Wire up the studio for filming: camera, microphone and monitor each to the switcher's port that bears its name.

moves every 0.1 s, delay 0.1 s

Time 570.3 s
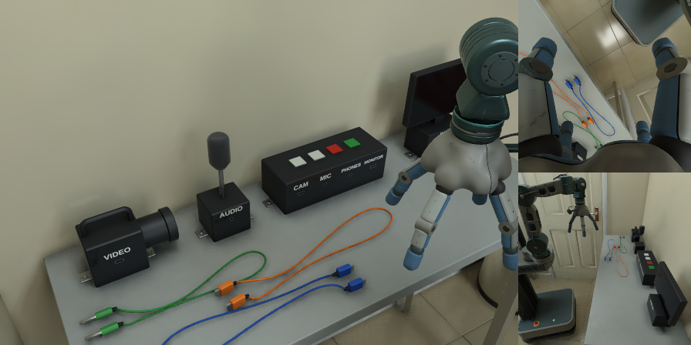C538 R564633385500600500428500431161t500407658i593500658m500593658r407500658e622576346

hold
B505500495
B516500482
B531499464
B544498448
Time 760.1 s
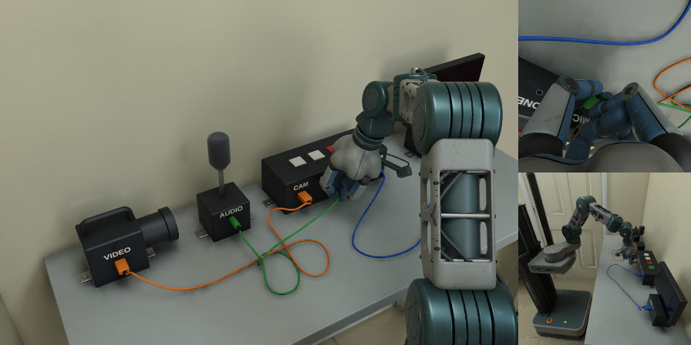C538 R538685466473596511410478463001t500484658i485500629m500504653r522500597e561594394

hold
hold
R500500502
R499500504
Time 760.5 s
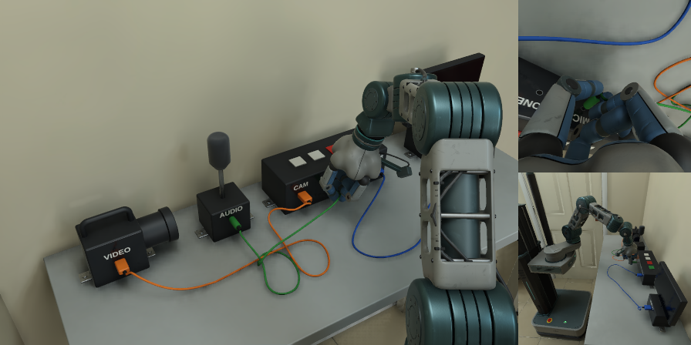C538 R538685466473596511410478463001t500484658i485500629m500504653r522500597e561594394

R499500505
R499499506
R498499507
R497500508
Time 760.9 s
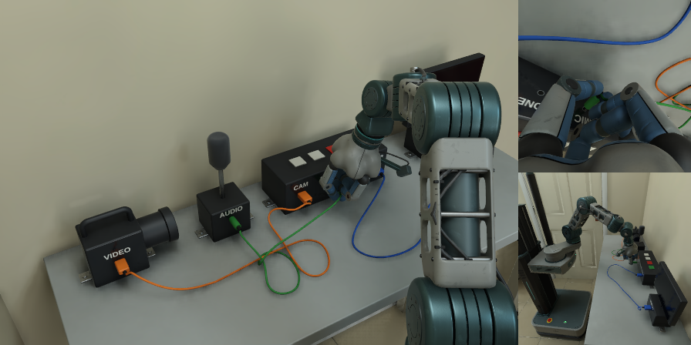C538 R538685466473596510410478463000t500484658i485500629m500504653r522500597e561594396

R495500508
R494499508
R495498510
R496498511
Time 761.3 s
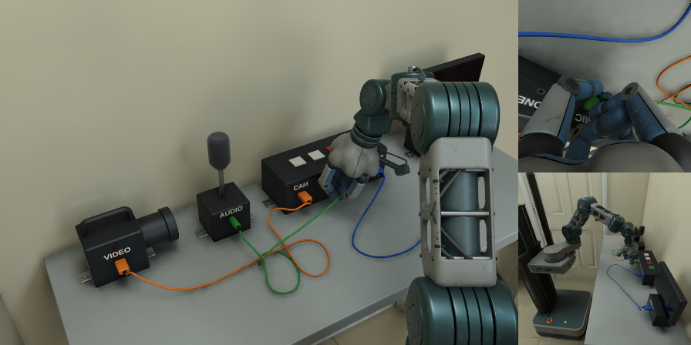C538 R537685468473596510410478463000t500484658i485500629m500503653r522500597e561595397

R497500509
R497501509
R496500509
R496499509
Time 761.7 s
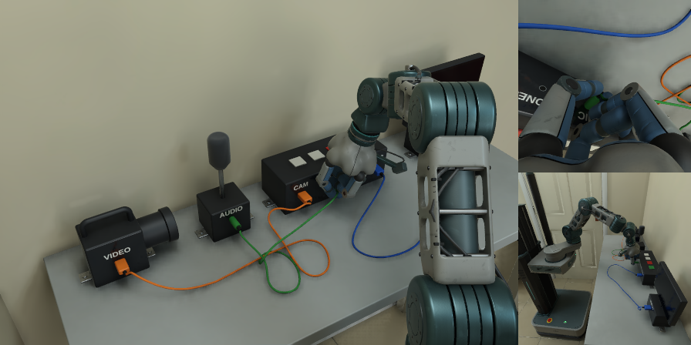C538 R537685469473596509410478463000t500484658i485500629m500503653r522500597e561596398

hold
hold
R498499504
R500499500
R501500498
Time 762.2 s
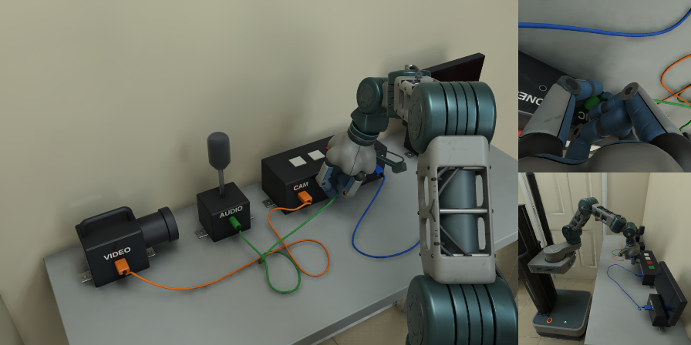C538 R537685469473596510410478463000t500484658i485500629m500503653r522500597e561596398

R502500498
R502500498
R501500499
R500500501
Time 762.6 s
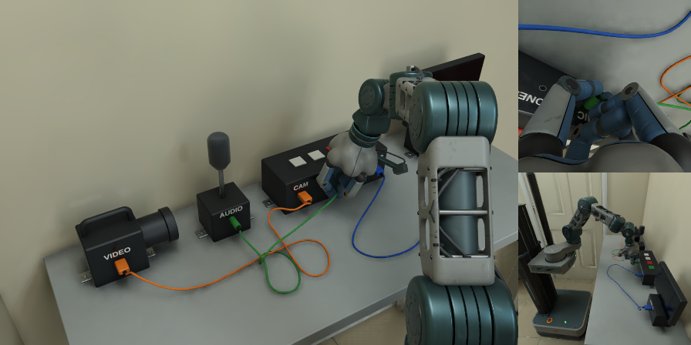C538 R537685469473596511410478463000t500484658i485500629m500503653r522500597e561595397

R499500503
R499500503
hold
hold
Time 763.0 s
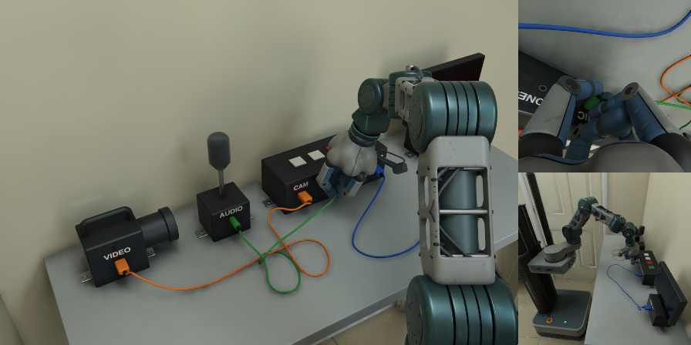C538 R537685469473596510410478463000t500484658i485500629m500503653r522500597e561595398

Rt500493499m500493495
Rm500492494
Rt500493498m500490493
Rt500493498m500489492
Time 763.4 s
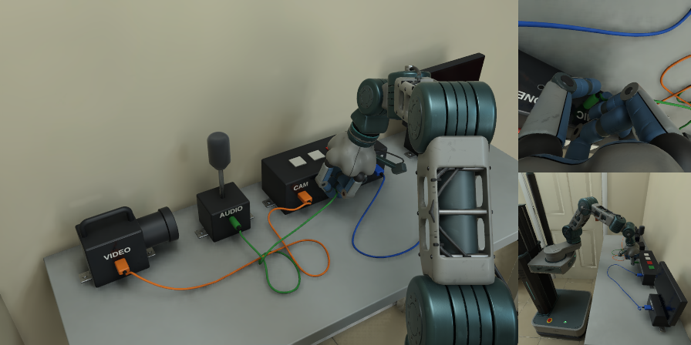C538 R536685469473596510410478463005t500479657i485500629m500502651r522500597e561595397

R501499503t500491499m500489492
Rt500487501m500489492
Rt500486502
hold
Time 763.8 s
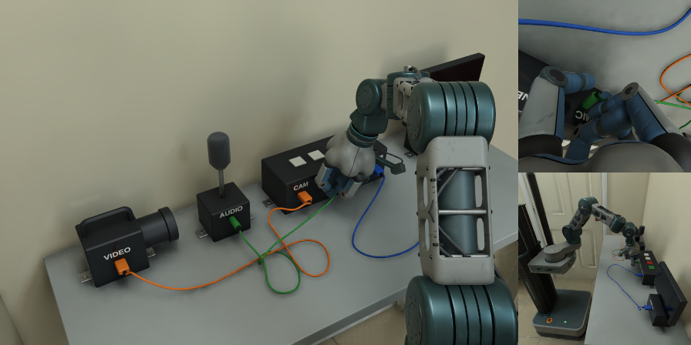C538 R536686469473596510410478463015t500467657i485500629m500500650r522500597e561595398

hold
hold
hold
R500492500
R499483497
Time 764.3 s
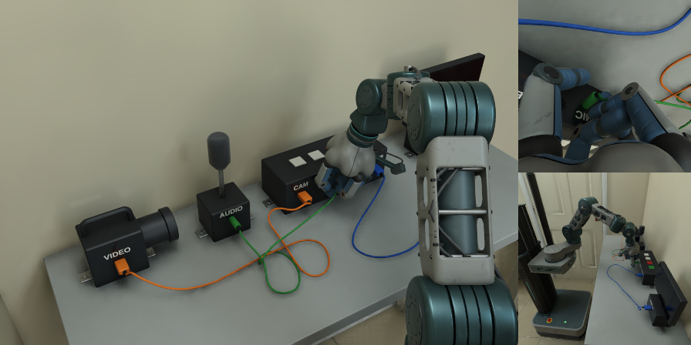C538 R536686469473596510410478463022t500459658i485500629m500500650r522500597e561595398

R501472493m500492494
R506465489t500501500m500499499
R514461486m500501501
R520460484m500502502
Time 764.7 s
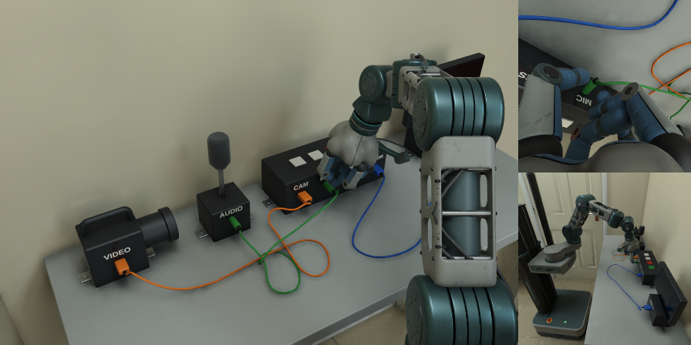C538 R537675466473596511410479463019t500459658i484500629m500497648r522500596e561591392

R524461484t500501500
R527462484
R530463485
R531463485
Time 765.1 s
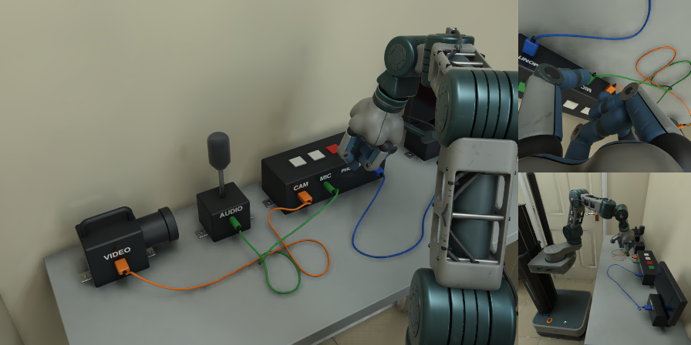C538 R546659460473596512410479463020t500461658i485500629m500500650r522500597e565584384

R531464486
R530466486
R525472488
R519479491
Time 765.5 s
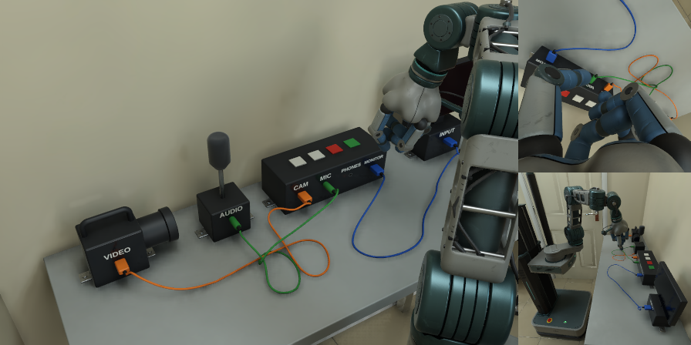C538 R558643454473596512409479463020t500461658i485500629m500500650r522500597e571580381

R510489495
R504497498
hold
hold
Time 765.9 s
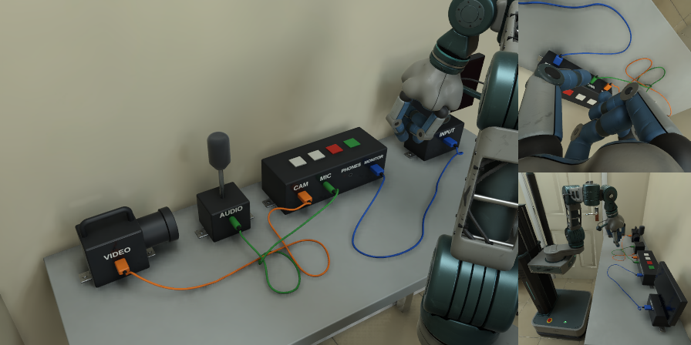C538 R564638451473596511410479463020t500461658i485500629m500500650r522500597e576579383

hold
hold
hold
hold
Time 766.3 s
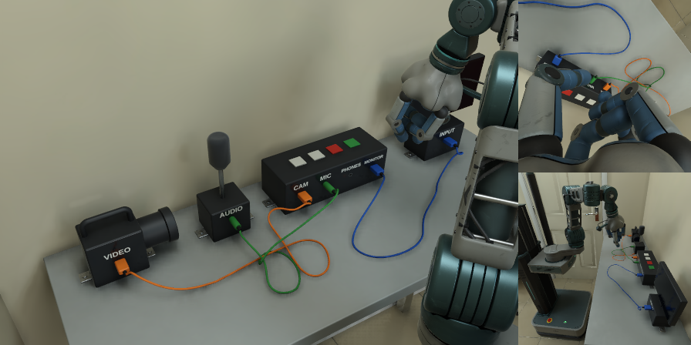C538 R564638451473596511410478463020t500461658i485500629m500500650r522500597e576580383

hold
hold
hold
hold
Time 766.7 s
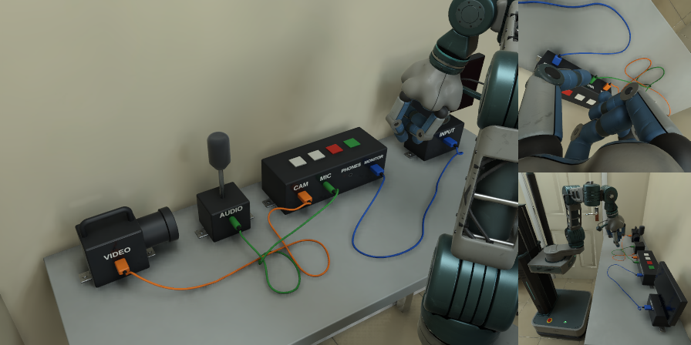C538 R564638451473596511410478463020t500461658i485500629m500500650r522500597e576580383

hold
hold
hold
hold
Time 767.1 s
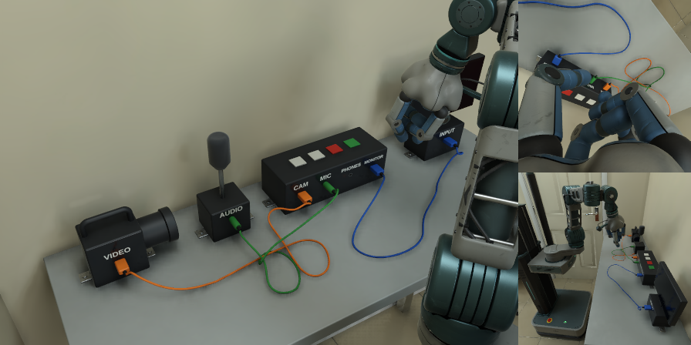C538 R564638451473596511410478463020t500461658i485500629m500500650r522500597e576580383

done
